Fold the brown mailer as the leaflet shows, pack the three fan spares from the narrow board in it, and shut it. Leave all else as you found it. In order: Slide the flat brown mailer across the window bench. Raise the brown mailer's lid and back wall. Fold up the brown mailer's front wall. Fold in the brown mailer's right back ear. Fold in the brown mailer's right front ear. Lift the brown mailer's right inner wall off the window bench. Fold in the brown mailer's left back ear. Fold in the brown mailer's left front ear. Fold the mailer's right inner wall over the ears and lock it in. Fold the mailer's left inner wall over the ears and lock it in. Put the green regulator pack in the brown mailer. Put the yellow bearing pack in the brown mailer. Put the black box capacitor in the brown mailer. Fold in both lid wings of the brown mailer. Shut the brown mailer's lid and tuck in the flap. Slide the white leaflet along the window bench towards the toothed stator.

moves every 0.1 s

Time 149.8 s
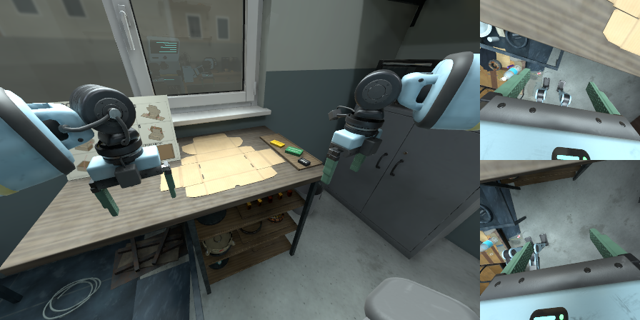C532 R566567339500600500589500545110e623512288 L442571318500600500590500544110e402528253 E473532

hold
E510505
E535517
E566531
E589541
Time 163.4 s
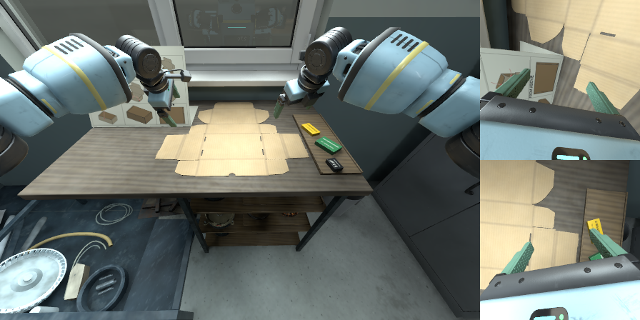C545 R541568381496589546595489528110e587530293 L438571388500588548500548412110e404530292 E500545

R503495506500514506500e496494500
R504495505500513505500e496493500
R503495504501511504500e497493500
R503498503501509503500e499495499
R503498503501507503500
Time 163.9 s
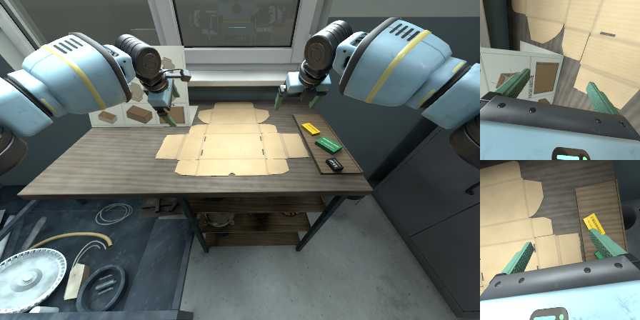C545 R543565383499588548600497506110e586527293 L438571387500588548500548412110e404530292 E500545

R502498502500505502500
R501499501500503502500
R500499501
hold
hold
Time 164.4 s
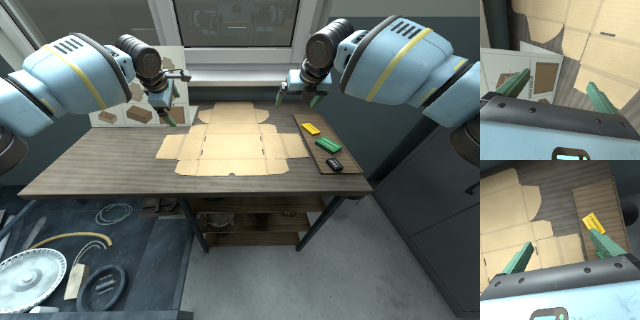C545 R543565384499588548600500500110e585527293 L438571387500588548500548412110e404530292 E500545

R500514506500500499460 L500509505500500500460
R500528513500500499460 L500519509500500501460
R500535517500500500460 L500526510500500501460
R500534515500500500460 L500525509500500500460
R500534512500500500460e487516505 L500524506500500500460
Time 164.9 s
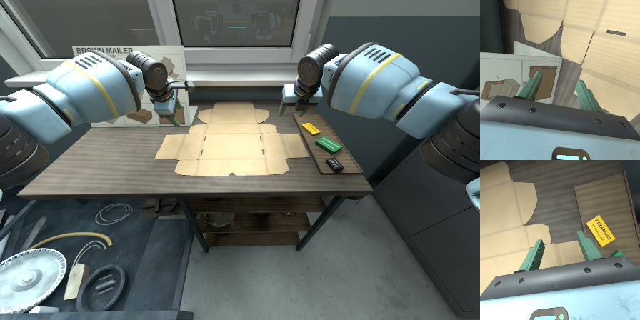C545 R543578390500588548600500501057e580534296 L438581391500588548500548412059e408535294 E500545

R499532510500500500460e488513503 L500523504500500500460
R500520506501501500460 L499515502500500500460
R500506501501500500472 L500505501500500500470
R501499500
R500499500500500500500
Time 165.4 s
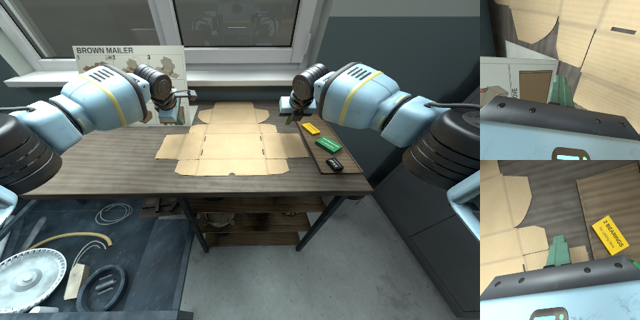C545 R543587393500587549600500500000e577537297 L438587392499588548500548412000e409539295 E500545

hold
hold
hold
hold
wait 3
R499512503 L501512497
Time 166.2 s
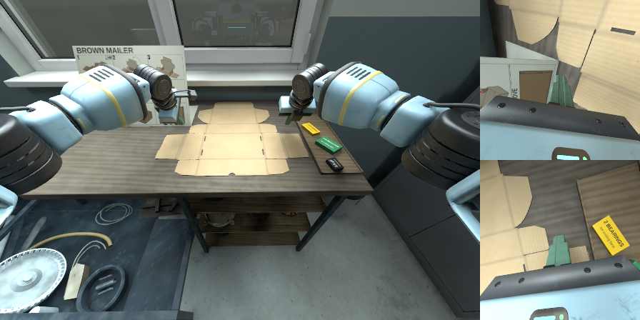C545 R543587393500588548600500500000e577537297 L438587392500588548500548412000e409539294 E500545

R498524505 L501524495
R497526505 L501526496
R498516503 L500517497
R500508501 L501508498
hold
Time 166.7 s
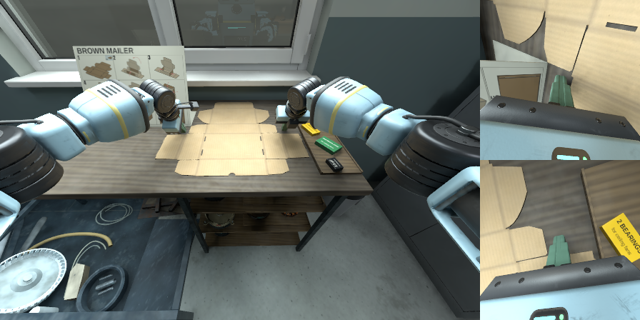C544 R542595395500587549600500500000e573543298 L439595391500587549500549413000e407543294 E500545

hold
R501504499 L500505498
R501504493 L500505492
R501504485 L500505484
R500504475 L500506474
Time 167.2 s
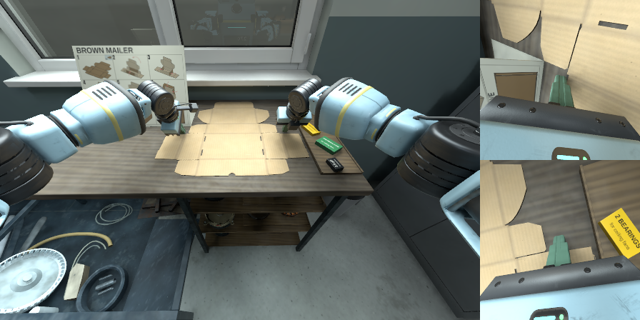C545 R542595391500587550600500500000e578542296 L439595387500587550500550413000e404543292 E500545

R499504468 L500506468
R499504465 L499505466
R499505466 L498504467
R499506467 L498504467
R498505466 L498505467
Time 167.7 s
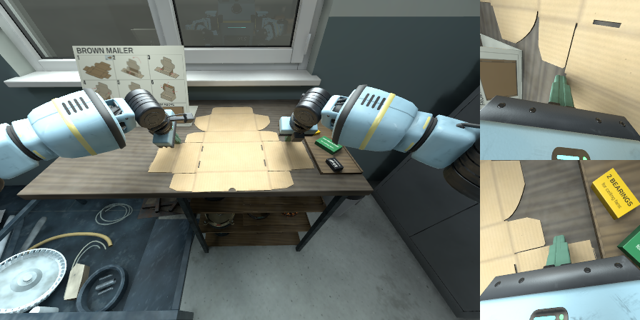C545 R542595375500586550600500500000e594541292 L438595370500587549500549413000e389542285 E500545

R498505465 L499506467
R499505466 L499507467
R499506466 L499507467
R499506466 L498507467
R499506465 L498506466
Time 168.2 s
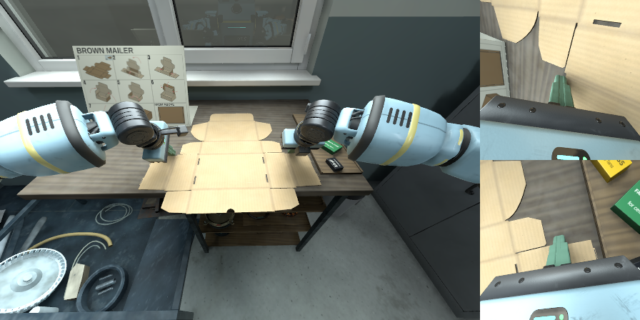C545 R541595358500586551600500501000e604541286 L438595354500587550500550413000e379543278 E500545

R499506465496500499500 L498506467
R499505471 L499505473
R500505479 L499505481
R500505487 L499505489
hold
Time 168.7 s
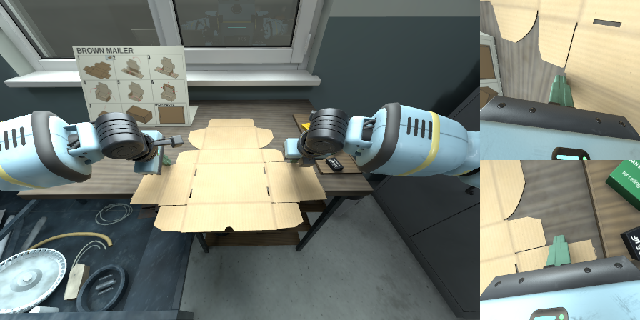C545 R541595348500587549600500500000e608541283 L437595344500587549501549413000e374543273 E500545

hold
hold
R501497498 L500493498
R502489500499500501500 L503482497498499499540
R503478504499501504500 L514481492499495491540
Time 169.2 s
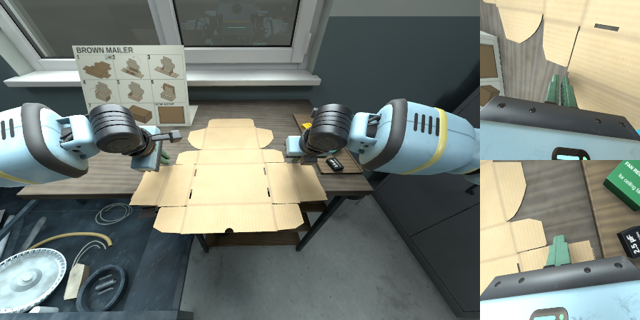C545 R541593347500587549600500500000e609541283 L438591343500588548501548412006e374542273 E500545

R503476507499501507500e505490496 L526490485499490483540
R501482510499501511500e508494494 L531497481499487479540
R499490512499502515500 L532500481499487478540e499506498
R498495512498503516500 L532501482499487478540
R498496512498502516500 L531500482499487479536
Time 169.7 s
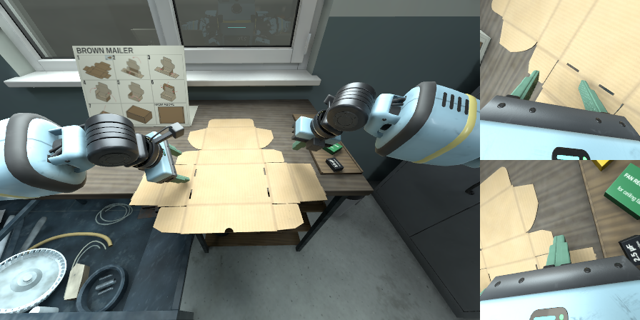C545 R541585353483587546598521496000e612539280 L453589334521584549537540416078e373545272 E500545

R498498512499502516500 L531500482498487479500
R498498512499502516500 L531500482498487478500
R498497512499502515500 L531500482499487478500
R498497512498502515500 L531499482499487478500
R498497512498502516500 L531500482499487479500
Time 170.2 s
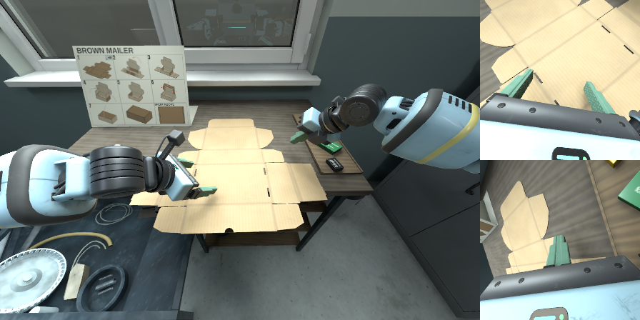C545 R540583360458579544586551491000e615545278 L472588323541572556571513431100e375554272 E500545

R499497513499502516500 L529503484499488480500
R499497513499502516500 L520512489499492486500e507520500
R498496512499502516500 L509521495500496493500
R498496512499502515500 L502522498
R498496512499502515500 L500518500501500500500
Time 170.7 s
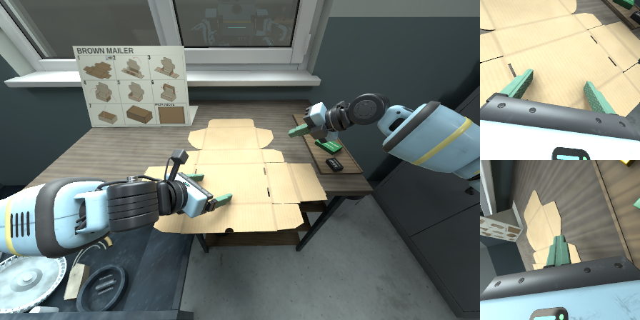C544 R539581367438565545567573487000e615552277 L479593320548563561579500438100e377564272 E500545

R499497513498502516500 L498517500507500501500
R499498514498502516500e496511501 L498517501513500502500
R498497514499502516500 L497516502516499504500
R499496514499503515500 L497516502517499504500
R500497514498503515500 L497516503517498504500
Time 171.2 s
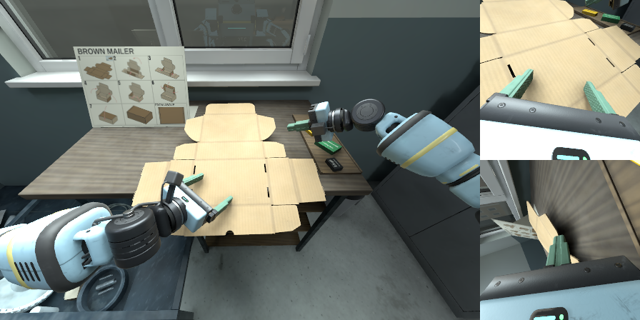C544 R538579374424546546542589481000e612559278 L480593319550539577579517440100e376573266 E500545

R496497514499502516500 L497515504516498505500e503519491
R481502515502501514500 L497516506509498505500
R466507517505500512500 L497516507
R457508517507500512500
R460508515507500511500 L496516508496498504500
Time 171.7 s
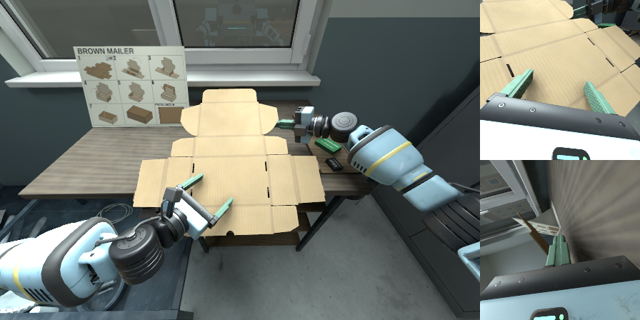C544 R524580381416522549519597488000e600570282 L480592318550528582579525444100e376578263 E500545

R476501506504498507500 L496517508489498504500
R492493498501496503500 L496518508481498504500
R500488494499496501500 L496519508477498505500
R500488493499495500500e506491501 L496519506476498504500
R500488493499494500500e505491501 L496520504475498503500
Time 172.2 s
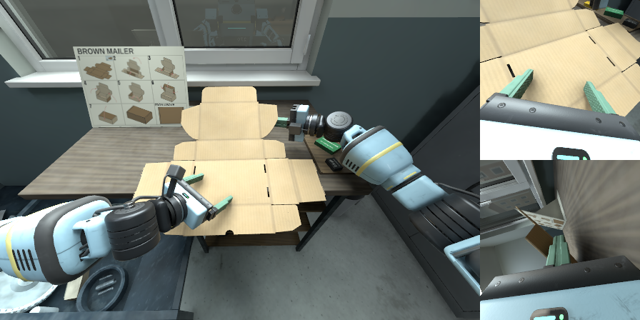C544 R520576378411518542515598491000e596572284 L480593319549551571579510439100e376571268 E500545

R500486492499493500500e504490502 L497520503476499503500
R498481484497488495500 L498519502483499502500
R498476474496482488500 L498518501490499501500
R497475465495478485500 L497518500
R497479459493478484500
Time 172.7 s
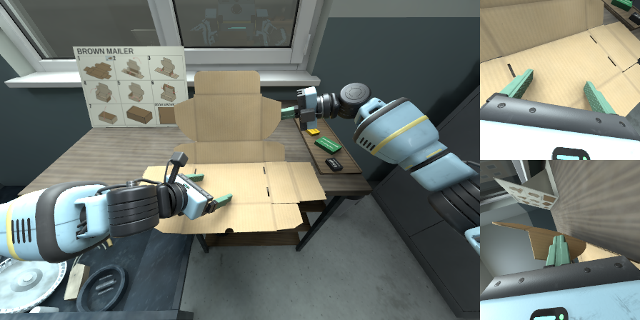C544 R520564365407535515534594491000e599560287 L479593320548561563579502438100e377566271 E500545

R495486454493481485500 L498518500
R494493451493484485500e511479498
R493501450495489485500e517484493
R492509451498495485500e521490488
R492517454500499486500e522495485 L497518500495500503500
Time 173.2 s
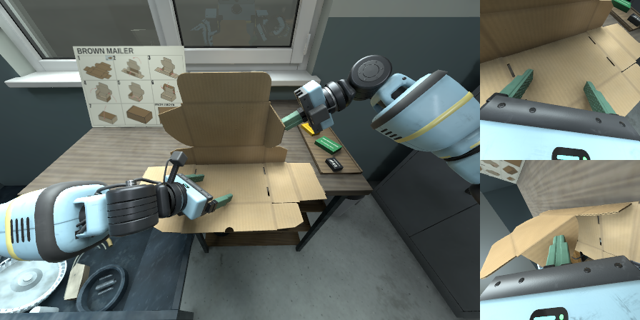C544 R518562339420559495559580493000e606550284 L480593320549561562579500438100e377566271 E500545

R492523457502501487500e521496485
R492529460503503488500
R492531465503504489500
R494521480502502493500
R498507497500500499500
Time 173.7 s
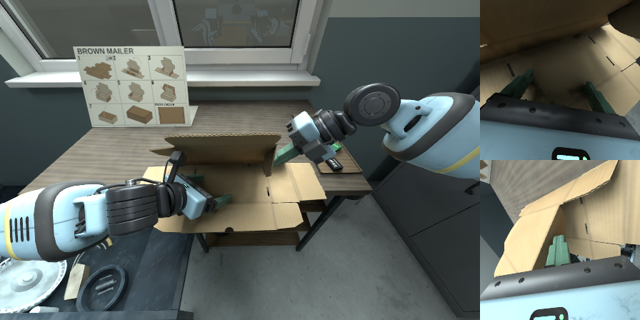C544 R516572323431572502572569495000e615549278 L479593320549561562578500438100e377566271 E500545

R503490518497498505500
R508477536495496510500
R511475547496496513500
R512480551497498515500e480503515
R514488553499501516500
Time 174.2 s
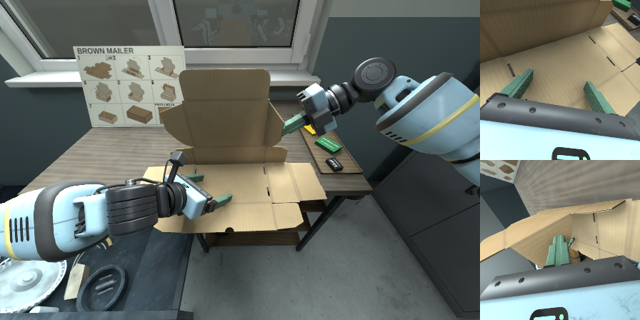C544 R521562343417556494556582493000e608550283 L479593319549561562579500438100e377566271 E500545

R517494553502505515500
R527501545503508513500
R535504533503508510500
R536504516
R529501503
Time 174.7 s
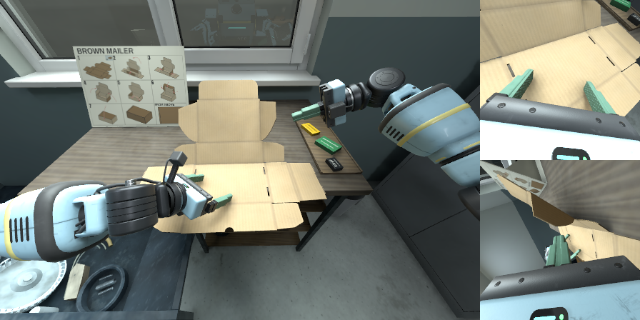C544 R536561359409541505541591492000e605555284 L479593319549561562579500438100e377566271 E500545

R516501499
hold
hold
hold
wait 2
R499502503
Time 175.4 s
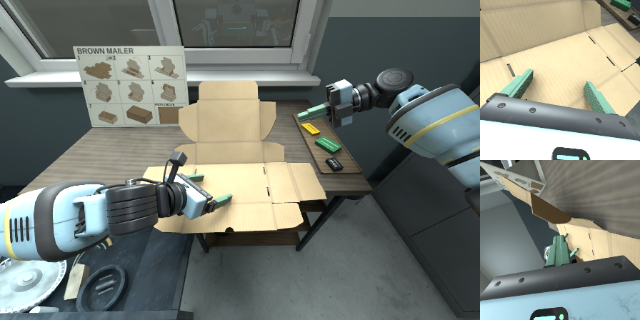C544 R539561358409541505541591491000e607555283 L480593319549561562579500438100e377566271 E500545

hold
R500502503
hold
hold
R497500503505499497536
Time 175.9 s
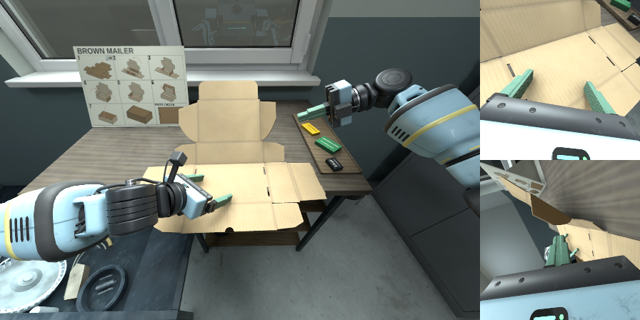C544 R539562359409541505541591491000e607555283 L480593319549561562579500438100e377566271 E500545

R494500506511499494500e502492500
R490499508517499491500
R490499510520500489500
R489498511522499488500
R488497512523499488500
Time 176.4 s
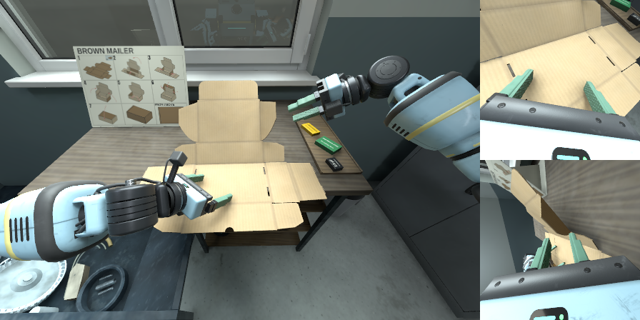C544 R534560363418554520557579524036e607551283 L480593319549561562579500438100e377566271 E500545

R487497512523499488500
R487498512522500488500
R483504514519500489500
R477509517516499491496
R474515518510499495500e483500511
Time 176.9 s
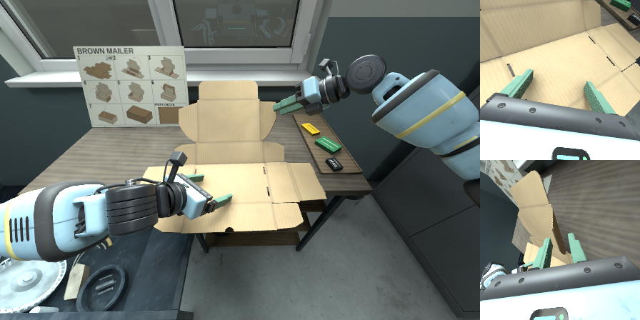C544 R524562370428558539569553549032e605550285 L479593319549561562579500438100e377566271 E500545

R477518516504500498478e482502511
R486512510
R496503501502500500500
R502490483512493501500
R503481467522485502500
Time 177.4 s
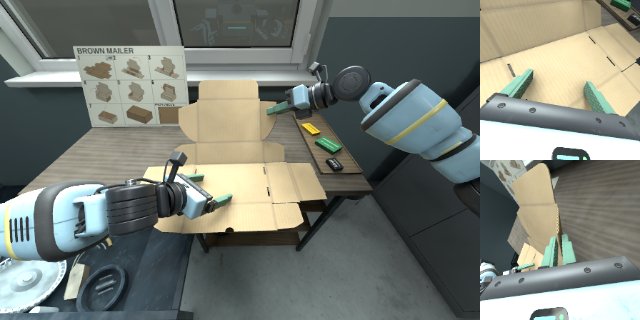C544 R519562368425552541565545561010e603552286 L480593319549561562578500438100e377566271 E500545

R504482464525478503500
R503488467524473502500
R502493471522470500500
R501495472521469498497
R499498475519468496507e491503506
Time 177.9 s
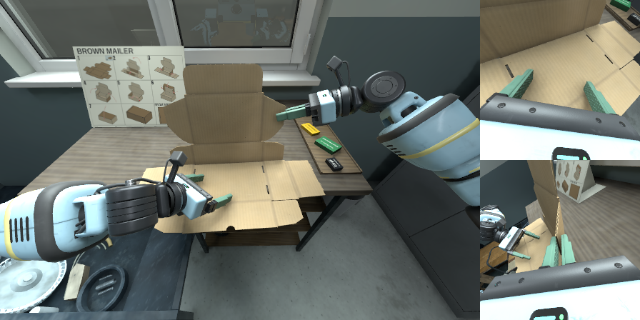C544 R521556351409538518524511597008e610561279 L479593319549561562579500438100e377566271 E500545

R497500478518468493500
R496500481517469492500
R497500489511480495500
hold
hold
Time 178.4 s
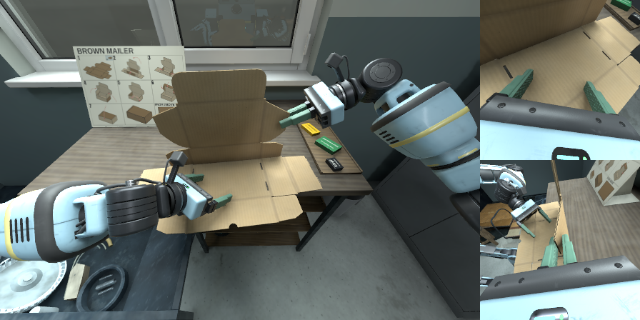C544 R522556344411545495490491599011e605559283 L479593320549561562579501438100e377566271 E500545

R500501501500500500500 L500501501500500500500
hold
R499501501
hold
hold
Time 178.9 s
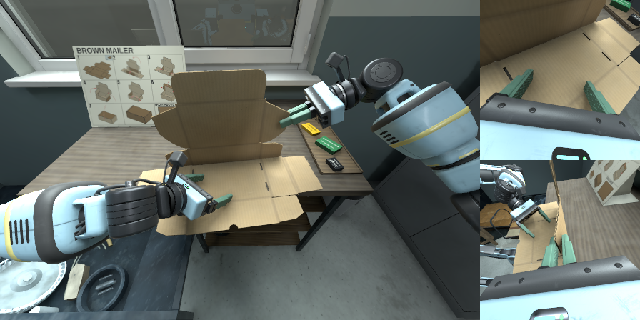C545 R522556344411545496490491599010e605559283 L480593319549561563579501438100e377566270 E500545

R498499494503492499500
R497499488508484497500
R496501484513478492500
R496504481518475488500
R496505480520473486500
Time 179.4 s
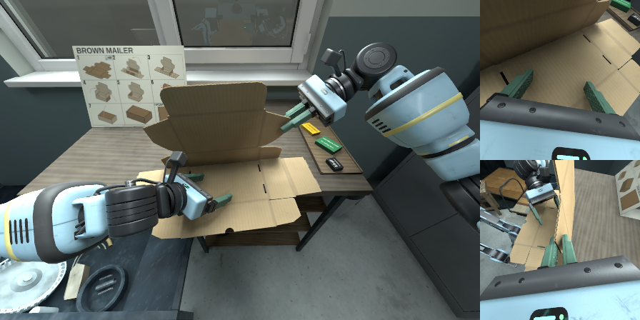C545 R521557337422559479456473586011e600555287 L480593319549561563579501438100e377566270 E500545

R496506480521473484500e488480510
R495507480521474483500
R495509479522475483500
R495511478522476482500
R496511480521479483500
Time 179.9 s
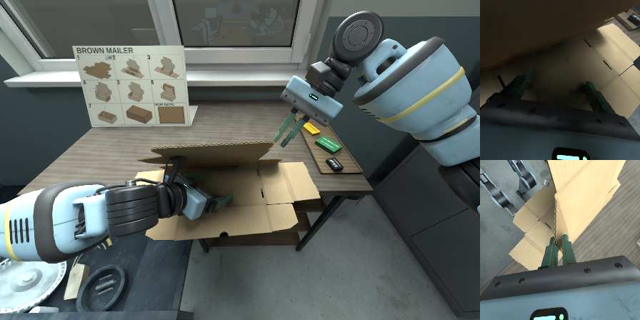C545 R519560326455587479416467543010e595547291 L480593319549561563579501438100e377566270 E500545

R497508488514487489500
R499504497504497497500
R502499506492510507500
R504495513484520516500
R505493517480524520500e516516490
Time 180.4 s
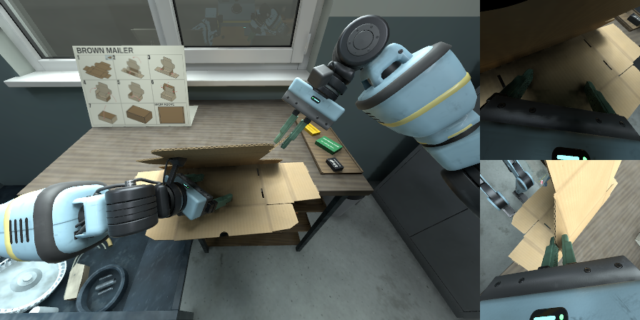C545 R519560327445581479425463554009e597548289 L480593319549561562579500438100e377566270 E500545

R505492518479525521500
R504493521477524519500
R503494524474522517500
R502494526473521517500
R502495527473520517500
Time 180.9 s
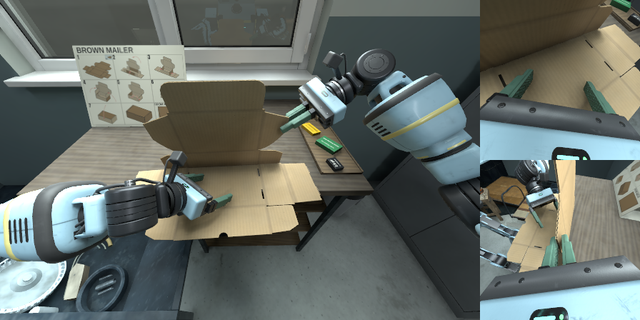C545 R521556339414547480468480593009e600557286 L480593319549561563579501438100e377566270 E500545

R502498530472519516500
R501501534470518514505e490508503
R503502536470516513500
R508503535472516512500
R522503527478515509500
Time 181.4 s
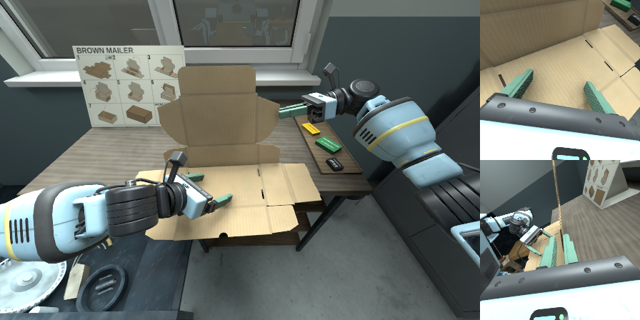C545 R524557357402517493498529596014e595562287 L480593319549561563579501438100e377566270 E500545

R536500518484514505500
R537497509490511501500
R529497502495507499500
R516498499499504499500
hold
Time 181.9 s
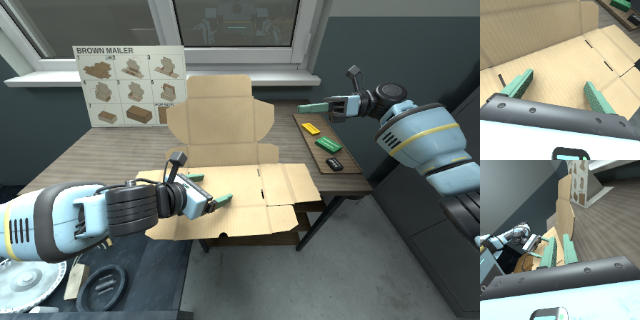C545 R538556361401515506512541591014e603563283 L480593319549561562579500438100e377566270 E500545

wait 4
R500500500
R501499499
hold
R500500500
hold
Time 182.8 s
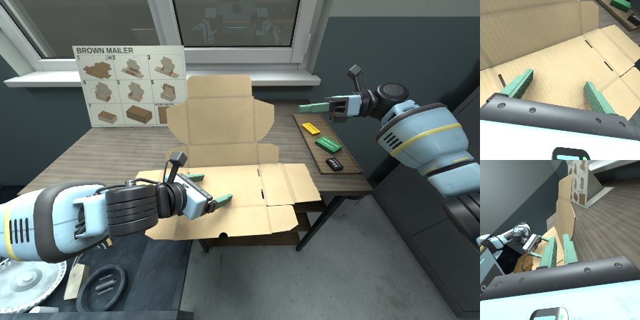C545 R538556360401515506512540591014e603563282 L480593319549561562579500438100e377566270 E500545

R499501500499500500486 L499500501
R498503497493503497500e509496495 L499495501
R495505493486507493500 L499487501
R492505488478511489500 L499480500500502501500
R490507485473513486500 L498479501499504502460
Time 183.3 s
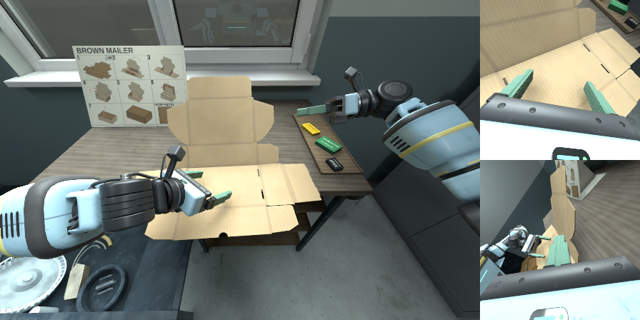C545 R536558357404526511524556579000e609561279 L479588319549561562578501437100e377563271 E500545

R490508484470514485500 L495486503499508503460
R490510483470514485500 L493495505498511503460
R489510481470515484500e507473500 L492500506498512504466
R488510478471515484500e503470503 L492502505498512504500
R484512471474516482500e500475503 L491502505498513504500
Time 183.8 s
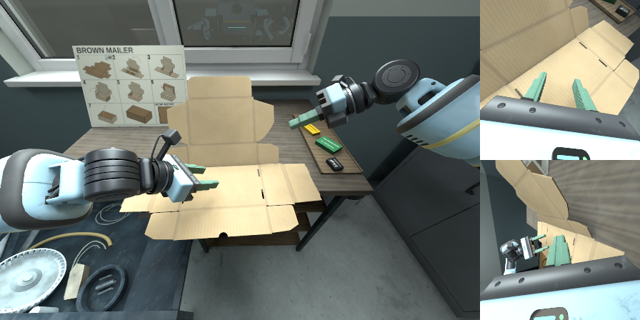C545 R530563347420559512560574531000e615548277 L476585322556567550564503424052e373555269 E500545

R479514465479515481500e497479504 L491502505498513504500
R474516460493509483500e500482501 L491502505498512504500
R472517459507503485500 L491502505498512504500
R471517458515500487500 L492503505497513504500
R469516459517499488500 L492502505498513504500
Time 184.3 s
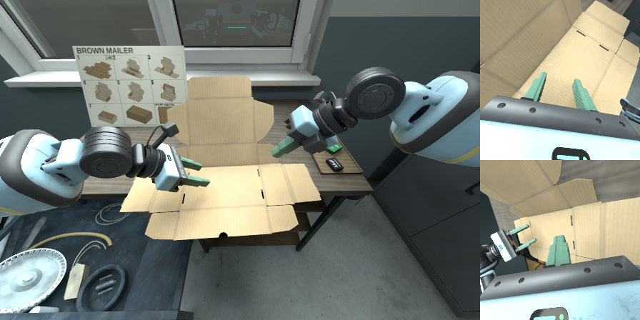C545 R517571326444580520583553517000e614540278 L471587324560573533544504410052e371551268 E500545

R467515460516499488500 L491502505498513504500
R466515461515499489500 L490503505498512505500
R464514462515499490500 L491503505498512504500e503494505
R463513463514499490500 L491502504498513504500e505496506
R462512463514499491500 L490502504498513504500e507500507
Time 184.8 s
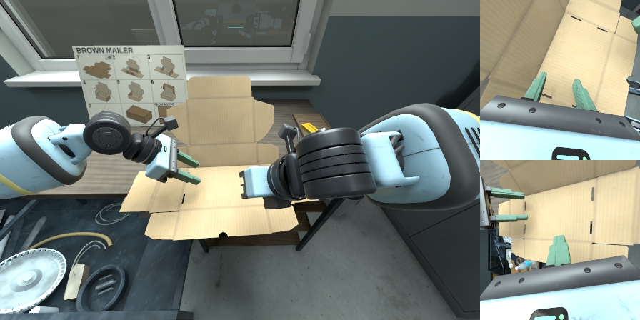C545 R498579305460581543591529531000e597536290 L466588327560578515521503402052e372549270 E500545

R462513463514498491500 L491504504498512504500e507500507
R462513463514498490500 L492511504498510504500
R463513465514499491500 L494516503499507503500
R467520469517497495500e422503504 L497516502499504501500
R473529475520494499500e433510497 L499511501
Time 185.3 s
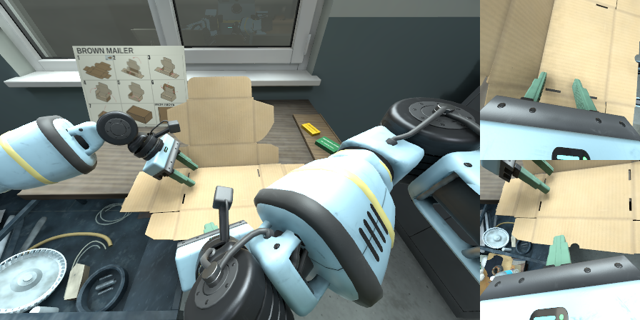C545 R479587286469571563592505539000e556535298 L463594329558581503505500400052e376551273 E500545

R484536486521491504500e456517496 L500508500
R492539498520489508500e477519497 L500511500
R494529518515490508500e499510500 L500514500
R491513533509493505500e512497502 L500517500
R494493524e513485503
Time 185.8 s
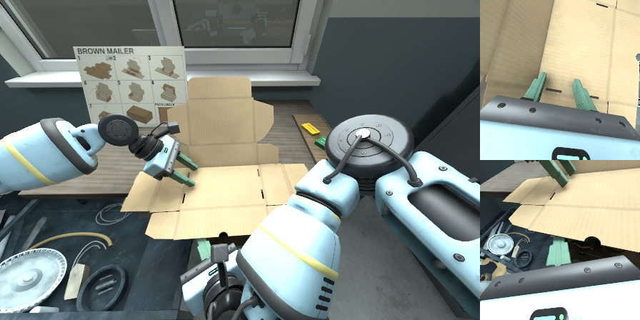C544 R472602289452545575584500554000e545540298 L462594329559580503505500400052e375552274 E500545

R498476507499499500500e510481501 L500518500
R499467503497501499500e510476500
R499467508496503497500e510475499
R499470515493505495500e512475498
R499475521490507494500e515478499
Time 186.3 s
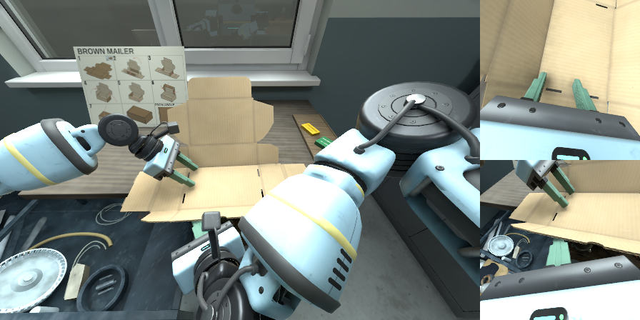C544 R471588294457552574586500551000e551529298 L462594329560580503505500400052e375552273 E500545

R498479527488508494500e514480498 Le500508500
R498486530486509494500e512485498 Le501507499
R498492533485509494500e509491499 Le502501500
R499501534484509494500e504498500
R499509534484509494500e499504501
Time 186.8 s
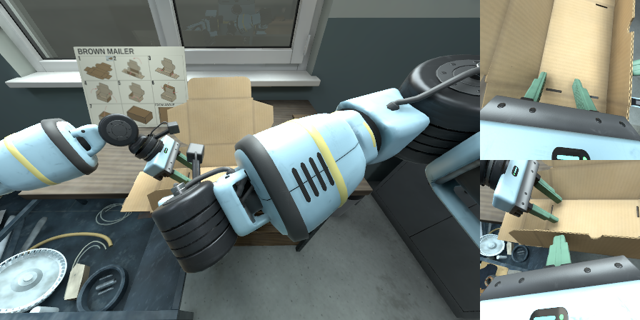C544 R470582308475574562593501536000e556523297 L462594330560580503505500400052e375552274 E500545

R499514531485508495500e497510502
R500511520491504497500e496507501
R501504507498501499500
R505491492506497503500
R511480478510494507500 L500518499500500503500
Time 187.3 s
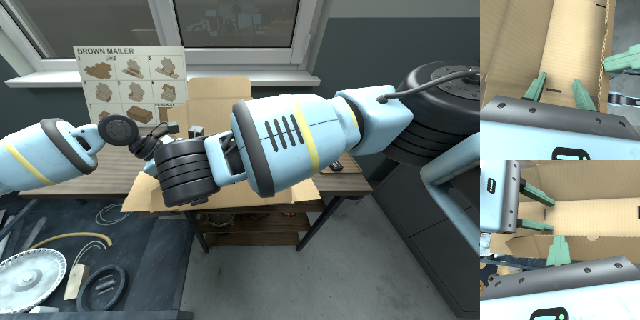C544 R470583314480581555595502531000e556523297 L463594329560580503505500400052e375552273 E500545

R524472481503496511500
R536473495493499512500e561495494 Le501505500
R544486511489501512500e571504489
R547498521489501511500
R549505526490502510500
